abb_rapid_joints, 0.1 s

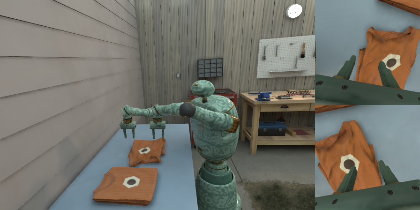R joints 98 8 -49 39 108 -141 16, 679 -178 173, 1 -1 -100, 88 -47 1, 55. L joints 129 -1 -109 82 146 -91 164, 483 -60 175, 1 0 -100, 88 -47 1, 56. Torso joints 229. Base. Camera 850 1018 723, -32 -91 -25, -93 35 -7
T_ROB_R: MoveAbsJ [98.4,7.7,-49.3,38.8,108.5,-141.4,15.6], vmax, fine, tool0;
T_ROB_R: g_MoveTo 54.6;
T_ROB_L: MoveAbsJ [129.4,-1.1,-108.8,82.2,146.1,-91.0,164.4], vmax, fine, tool0;
T_ROB_L: g_MoveTo 56.4;
Set_torso [228.7];
Set_base [0.0,0.0,0.0];

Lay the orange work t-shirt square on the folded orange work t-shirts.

T_ROB_R: MoveAbsJ [96.7,7.6,-49.0,39.1,105.6,-137.9,13.3], vmax, fine, tool0;
T_ROB_L: MoveAbsJ [127.9,-1.1,-109.6,82.6,144.1,-89.5,164.1], vmax, fine, tool0;
